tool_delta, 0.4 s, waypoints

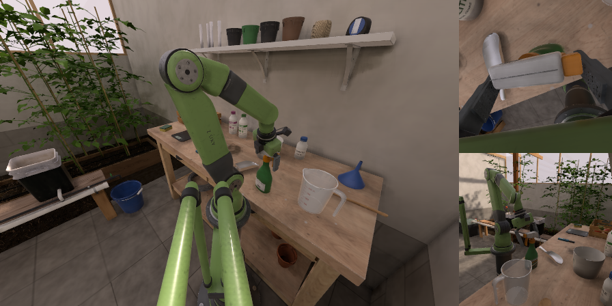R 156 355 543, 18 92 34, 49 21 -84, 104. Camera 530, 0 51 86, 100 0 0

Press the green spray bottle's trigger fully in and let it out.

R503500437
